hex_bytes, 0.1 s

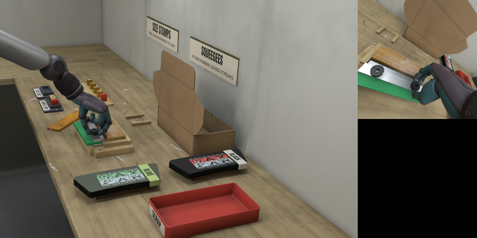R -238 569 1300, -1 100 -1, 97 1 24, 19, tips 13 29 124, 24 63 125, 6 63 125, -10 41 58, -21 40 52. Base. Camera 631, 1 37 93, 100 -4 0

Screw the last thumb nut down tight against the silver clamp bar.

7F57FF7FF7FC8009CDF2E800800800800800800800800800800800800800800800800800800
